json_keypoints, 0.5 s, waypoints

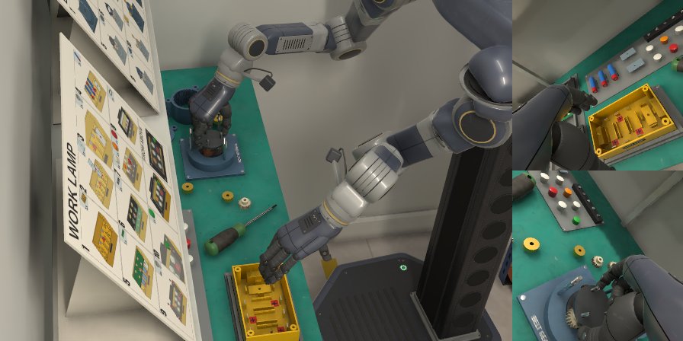R 473 -216 844, 0 0 -100, 91 42 0, 36, tips 15 12 125, 15 81 125, 7 43 71, -10 40 64, -21 39 58. L 426 247 939, 0 0 -100, -100 0 0, 96, tips 15 12 123, 21 -106 124, 4 -106 125, -13 -107 122, -28 -104 102. Base. Camera 794 1168 2146, -21 -68 -70, -96 27 3
{"right": {"points": [474.0, -215.8, 963.6, 448.1, -227.5, 843.7, 498.7, -204.4, 843.5], "thumb": [15.3, 11.6, 124.6], "index": [15.1, 81.2, 125.4], "middle": [6.5, 43.2, 71.4], "ring": [-9.7, 40.4, 63.7], "little": [-21.2, 39.1, 57.6]}, "left": {"points": [425.6, 247.2, 1059.1, 367.5, 247.0, 939.1, 483.5, 247.0, 939.1], "thumb": [15.1, 12.0, 123.1], "index": [21.1, -105.7, 124.2], "middle": [4.0, -106.2, 125.3], "ring": [-12.5, -106.9, 121.5], "little": [-28.1, -104.4, 102.2]}, "base": [0.0, 0.0, 0.000]}

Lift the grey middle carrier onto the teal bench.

{"right": {"points": [474.2, -215.8, 1023.4, 455.4, -224.8, 903.5, 491.7, -206.8, 903.3], "thumb": [16.0, 23.2, 123.6], "index": [16.1, 70.1, 124.5], "middle": [6.5, 43.2, 66.6], "ring": [-9.6, 40.5, 58.9], "little": [-20.8, 39.9, 53.7]}, "left": {"points": [425.7, 247.3, 1059.1, 367.6, 247.0, 939.1, 483.6, 247.0, 939.1]}, "base": [0.1, 0.0, 0.000]}
